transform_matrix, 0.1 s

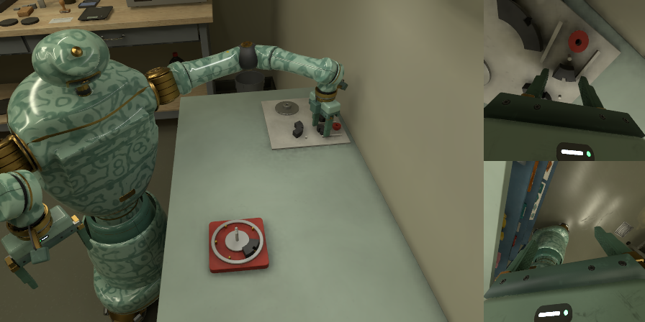R 434 -269 130, 0 0 -100, 0 -100 0, 110. L 517 590 32, 0 0 -100, 92 -39 1, 58. Base. Camera 992 -273 748, -53 52 -67, 73 68 -4
right matrix: 1.000 0.002 -0.001 0.434 0.002 -1.000 -0.001 -0.269 -0.001 0.001 -1.000 0.130; gripper: 0.110
left matrix: 0.385 0.923 0.005 0.517 0.923 -0.385 -0.004 0.590 -0.002 0.006 -1.000 0.032; gripper: 0.058
base: 0.000 0.000 0.000

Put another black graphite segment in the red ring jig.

left matrix: 0.386 0.923 0.006 0.518 0.923 -0.386 -0.005 0.590 -0.002 0.007 -1.000 0.033; gripper: 0.038
